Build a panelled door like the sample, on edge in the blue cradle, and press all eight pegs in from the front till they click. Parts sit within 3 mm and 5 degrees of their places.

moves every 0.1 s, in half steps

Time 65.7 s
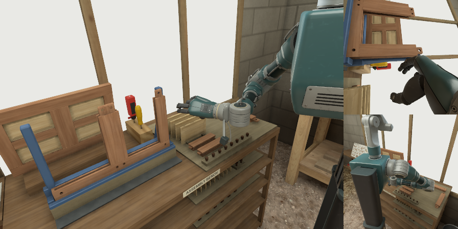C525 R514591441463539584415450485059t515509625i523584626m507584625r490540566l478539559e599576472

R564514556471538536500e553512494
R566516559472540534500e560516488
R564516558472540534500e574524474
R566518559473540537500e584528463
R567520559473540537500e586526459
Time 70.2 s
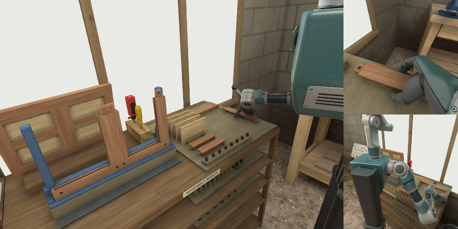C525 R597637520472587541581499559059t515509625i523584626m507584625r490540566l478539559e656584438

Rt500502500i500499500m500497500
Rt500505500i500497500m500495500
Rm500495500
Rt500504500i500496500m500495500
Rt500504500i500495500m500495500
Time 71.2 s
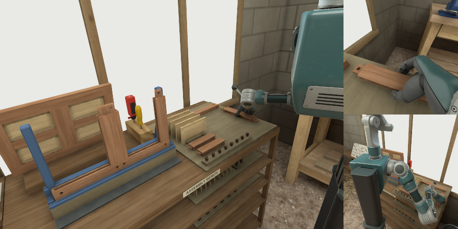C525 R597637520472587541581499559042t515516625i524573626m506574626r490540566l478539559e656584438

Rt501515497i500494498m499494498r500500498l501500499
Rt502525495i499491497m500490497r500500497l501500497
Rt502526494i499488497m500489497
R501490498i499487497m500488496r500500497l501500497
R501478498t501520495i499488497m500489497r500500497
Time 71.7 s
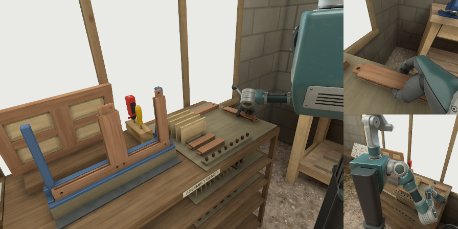C525 R597636520472587541581499559038t515520624i524573625m506573625r490540562l479539556e656584438

R501464498t501516497i499490498m500491498l500500498
R499456497r500500497l500500498
R499458497t502518496l500500498
R499470497t502521496i498489498m499489497r500501497l500501498e507488509
R500484500t502523495i498487498
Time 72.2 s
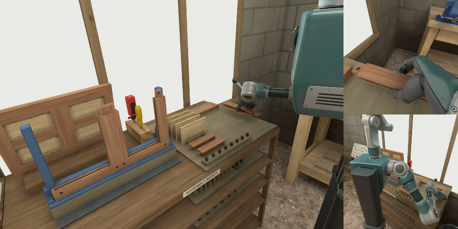C525 R597627520472587541581499559038t515519624i524573625m507573625r491540558l479540553e658582439

Rt503524494i498487497m499488496l500501499
Rm500488496r499501499l500501499
Ri499486497
R499496497500498500500t502529492i499484496m500486495r499501499l500501499
R493488495503494497500t504542484i498477493m499479492r500502499
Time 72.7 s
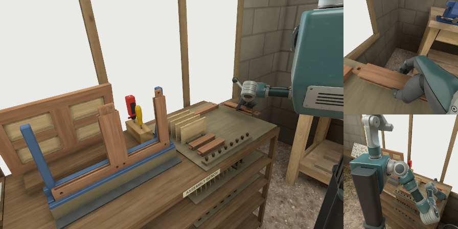C525 R596626520471587541580499559038t515520624i523572626m506572625r490542557l478541551e658581439

R486476493507488492500t504544482i498476492m499478491
R474458488513480483500t505545482i497474492m499477491
R463442486517472477500e507474533
R451434484521468474500e505468543
R444430483522464474500e500468547
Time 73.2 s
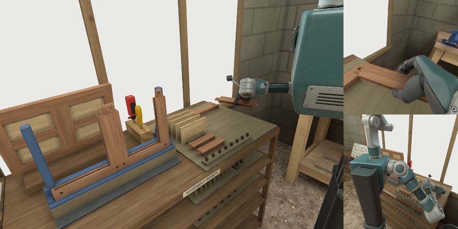C525 R587613518477585547563476574037t515520624i522572626m506572625r490543556l478542551e660576445

R439430481522464474500e494468549
R437432479521464472500e489466552
R436434478521464472500e485464552
R436438478523464472500e483464551
R436442478523464472500e481466551
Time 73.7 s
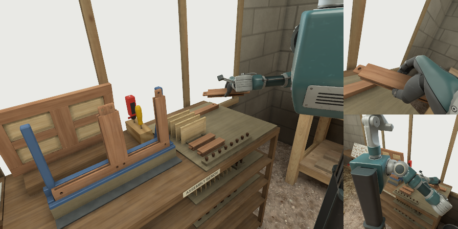C525 R572598514482581556531451581037t515520624i522572626m506572625r490543556l478542551e656568459

R436446478521462472500e478466547
R436450478521462474500e479466544
R437456479522464474500e479466539
R441464480522464474500
R446472480521464474500t504545481
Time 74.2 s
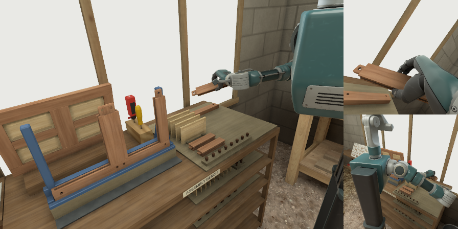C525 R556585510481574565489433573037t515520624i522572626m506572625r490543556l478542551e650560470

R451480482521464474500
R457486484520468475500
R471494487515476482500
R482496491511484489500
R492498493504490495500
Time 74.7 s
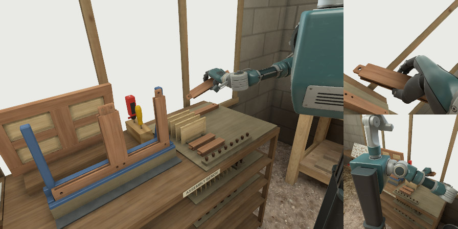C525 R546582507478567571458428556037t515520624i522572626m506572625r490543556l478542551e648555474

hold
hold
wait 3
Rt503544481
R501496496
hold
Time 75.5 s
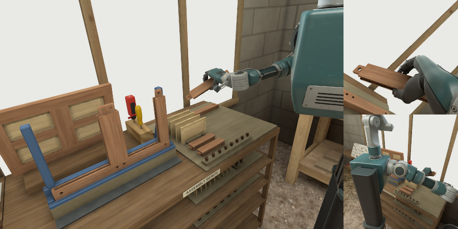C525 R545582507478568570458428556037t515520624i522572626m506572625r490543556l478542551e648554475

hold
hold
B501503500
B503513499
B507527499
B511541498
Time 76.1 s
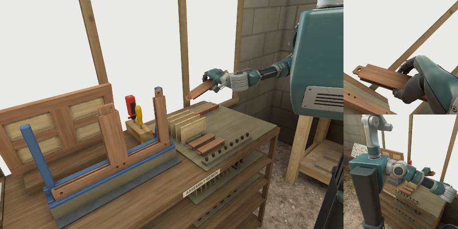C525 R543582504477568570458428556037t514521624i522572626m506572625r490543556l478542551e645554471

B514551498
B516558498
B517561498
B516560497
B515554497
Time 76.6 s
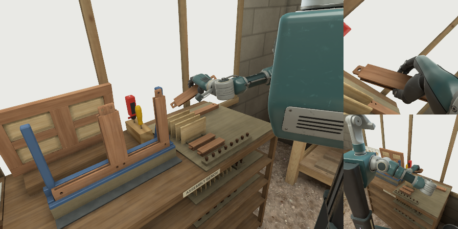C525 R522582481478568570458428556037t514521624i522572626m506572625r490543556l478542551e624554448

B513546498
B510536499
B506523499
B502509499
hold
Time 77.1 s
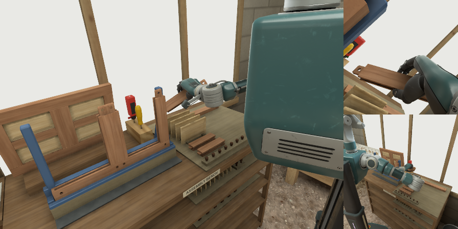C525 R510582469479567571459428556037t514521624i522572626m506572625r490543556l478542551e613553436

hold
hold
hold
hold
hold
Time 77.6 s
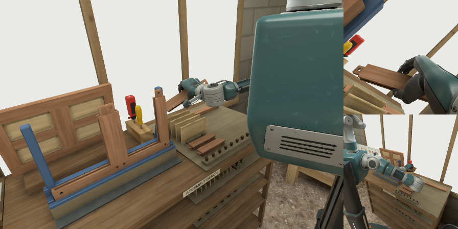C525 R511582469479568571459428556037t514521624i522572626m506572625r490543556l478542551e613554436

hold
hold
hold
hold
R500502496
R500516496e502514501
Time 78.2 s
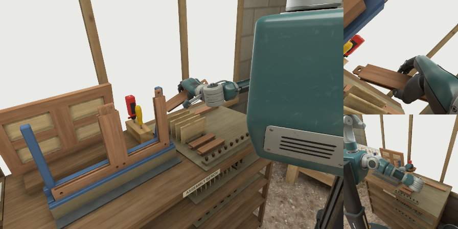C525 R511582469479568571459428556037t514521624i522572626m506572625r490543556l478542551e613554436

R501530496e501528503
R501538498e503534503
R501530498e501528503
R500516496
R500502496
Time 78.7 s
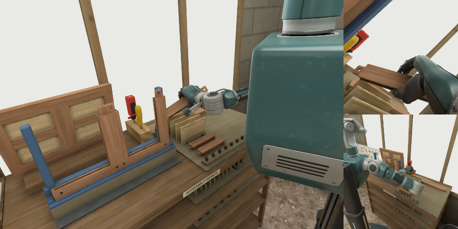C525 R511590469479568571459428556037t514521624i522572626m506572625r490543556l478542551e613562436

hold
hold
hold
Re499486508
Re492468521
Re488454527
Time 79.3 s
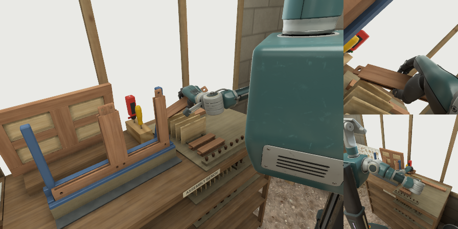C525 R511590469479568571459428556037t514521624i522572626m506572625r490543556l478542551e612560437

Re483450528
Re485454524
Re486460520
R503498497e486466516
Re491470514
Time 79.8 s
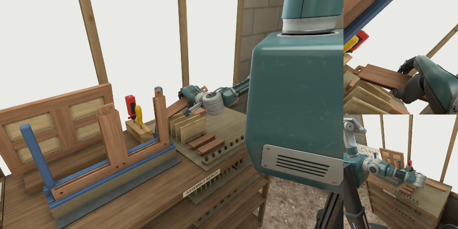C525 R511590469478567571459428556037t514521624i522572626m506572625r490543556l478542551e608550443

Re489474511
hold
hold
hold
hold
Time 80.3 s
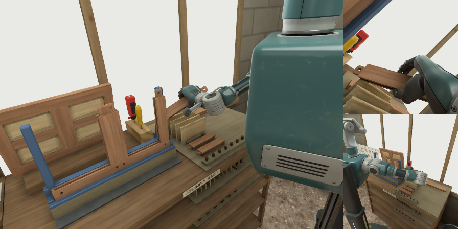C525 R511590469478567571459428556037t514521624i522572626m506572625r490543556l478542551e606547445

R489486496501498498500
R475468493504494495500
R453444489507490492500
R435426484511486489500
R422412479513482488500e462516511
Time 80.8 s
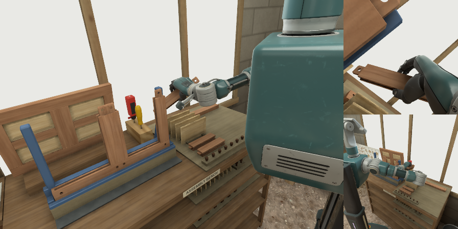C525 R500578468477565572450429549037t514520624i522572626m506572625r490543556l478542551e603550445

R418408474514478484500e453518512
R416408467515476482500e445524511
R417412460517476483500e433528509
R413416453517474483500e422524509
R413424446518474481500e411514509
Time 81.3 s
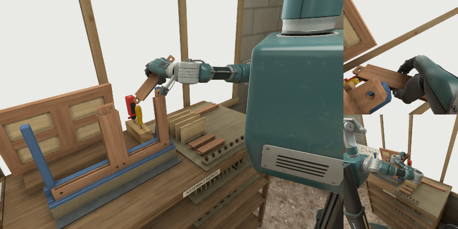C525 R479557460473560575432433529037t514521624i522572626m506572625r490543556l478542551e585557448

R412434437520472480500
R413442429520470480500
R414454421519470477500
R417466413521470478500
R420480406521470478500e407490487
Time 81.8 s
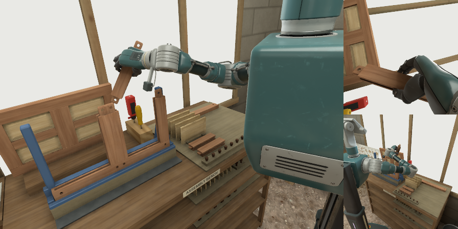C525 R455544441465554577416446498037t514521624i522572626m506572625r490543556l478542551e558559448

R423494403518470479500e411488482
R426506400518472479500e415492477
R430520397518472479500e418498469
R432530398518474481500e423500465
R435538399515476482500e429504461
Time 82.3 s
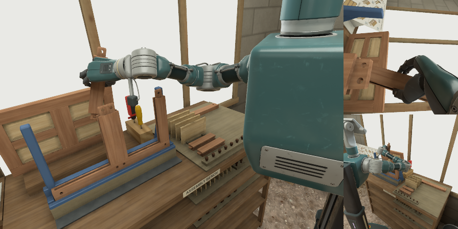C525 R435546416456549575411467469037t514521624i522572626m506572625r490543556l478542551e534557440

R439546400513478483500e433508456
R441552401512478485500e437508453
R443560402512478485500
R446564405514480486500
R447568408511482487500
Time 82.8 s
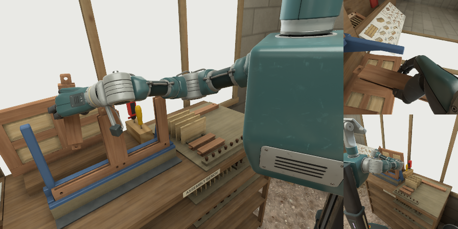C525 R417563388448547572416486448037t514521624i522572626m506572625r490543556l478542551e517560427

R448570410511484489500
R452572416509484488500e457512443
R456566424508486490500e464508448
R467548445507490494500
R480532463504494495500
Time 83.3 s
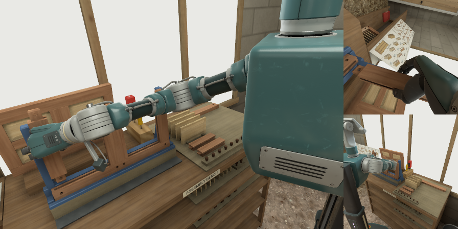C525 R405579370444546569421498438037t514521624i522572626m506572625r490543556l478542551e507563413

R492514482
R498504493500498500500
hold
hold
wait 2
R503498497
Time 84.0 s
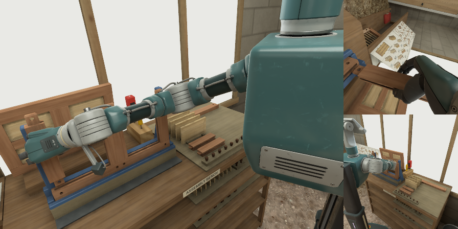C525 R404581368444546568422499437037t514521624i522572626m506572625r490543556l478542551e506564411

R504498500
hold
hold
hold
R501500496t505543482i499474491
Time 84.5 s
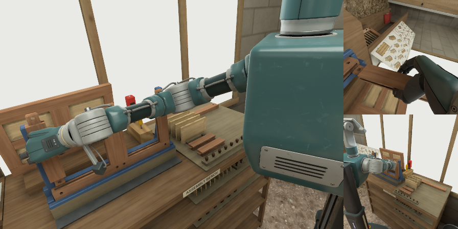C525 R405581369444546568422498437037t514521624i522572626m506572625r490543556l478542551e506564411

R501504496499500502500
R503508497
R504510500499500502500
R502508501
R497506501
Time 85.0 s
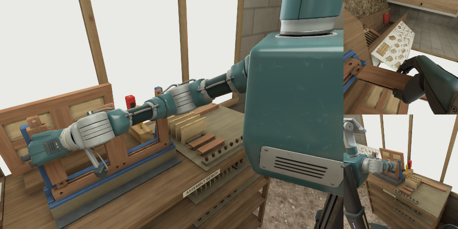C525 R405583369443546568422497437037t514520624i525572626m506572625r490543556l478542551e507565411

R496504500
R496504499
R496504499
R496504499
R497506501
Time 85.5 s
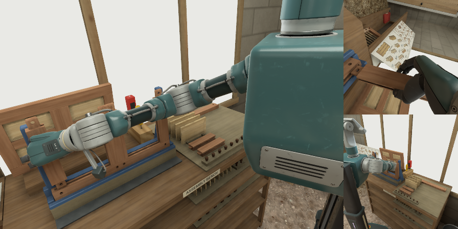C525 R403584369443546568422497437037t513520624i525572625m506572625r490543556l478542551e507565411

R499508504498500499500t507544482
R496508500496500499500
R501498496502500501500
hold
hold
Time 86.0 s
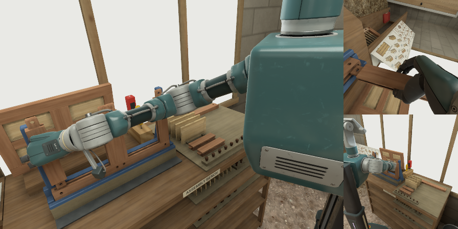C525 R403584369443546568422497437037t514520624i525571625m506572625r490543556l478542551e507566411

hold
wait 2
R501494498
R501488498t508544482i496474491
R501488498500500500500
R501494496
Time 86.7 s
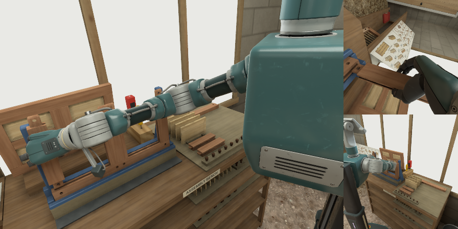C525 R403583369443546568422497437037t517520624i524572625m506571625r490543556l478542551e506565411

hold
hold
hold
R504498500503500499500t502545482
R508498501507498494500
